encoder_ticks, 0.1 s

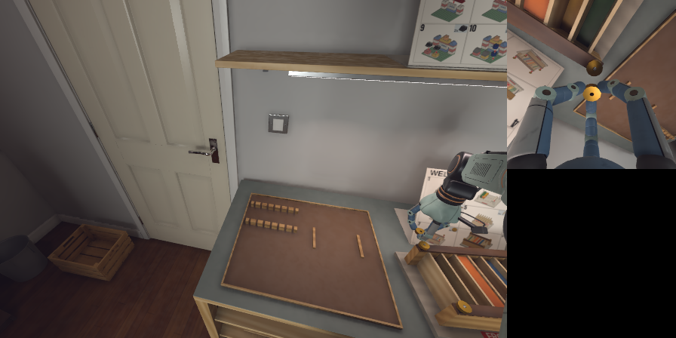R joints 20 40 72 3 63 -122, 566 -207 1018, 0 1 -100, -18 98 1, 22, tips 0 -19 145, 17 9 146, -17 9 146. Torso joints 307. Base. Camera 54 230 1573, 78 18 -60, 22 -98 0
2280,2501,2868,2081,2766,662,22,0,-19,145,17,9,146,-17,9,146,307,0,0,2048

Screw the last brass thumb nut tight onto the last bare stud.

2330,2534,2786,2081,2817,507,7,0,-13,143,8,4,142,-8,5,142,307,0,0,2048
